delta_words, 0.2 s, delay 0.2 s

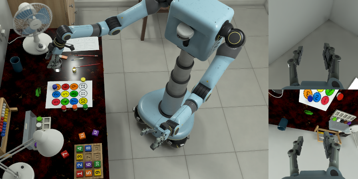R -391 1455 1143, -45 86 -22, 44 0 -90, 60. L 155 1240 580, -56 -62 -55, 75 -10 -65, 60. Camera 1753, 6 83 56, 100 -7 0

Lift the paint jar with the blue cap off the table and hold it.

R down 40 L down 40
